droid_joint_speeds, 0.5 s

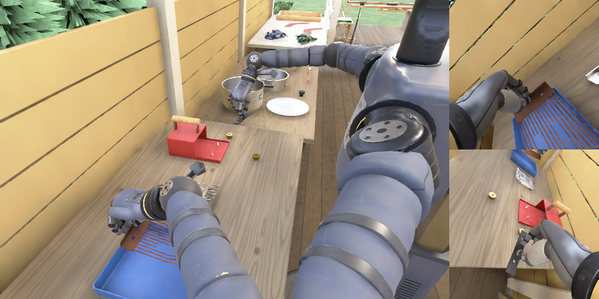R joints 68 64 -77 80 117 -68 -73, 529 -348 81, 0 0 -100, 20 98 0, 4, tips 15 33 124, 16 59 126, 7 45 63, -10 43 56, -22 42 51. L joints 61 80 -76 124 29 -48 67, 526 332 130, 28 -1 -96, -96 1 -28, 0, tips 17 -42 123, 22 -54 125, 5 -52 124, -12 -48 121, -27 -51 110. Torso joints 736. Base. Camera 157 630 628, 35 -74 -57, -91 -42 0

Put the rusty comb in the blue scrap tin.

[0.00, 0.00, 0.00, 0.00, 0.00, 0.00, 0.00, 1.00, 0.000, 0.000, 0.000, 0.000, 0.000, 0.000, 0.000, 0.000, 0.000, 0.000, 0.000, 0.000, 0.000, 0.000, 0.000, -0.01, 0.10, 0.00, -0.06, 0.10, 0.13, -0.11, 0.99, 0.000, 0.000, 0.000, 0.000, 0.000, 0.000, 0.000, 0.000, 0.000, 0.000, 0.000, 0.000, 0.000, 0.000, 0.000, 0.000, 0.000, 0.000, 0.000]
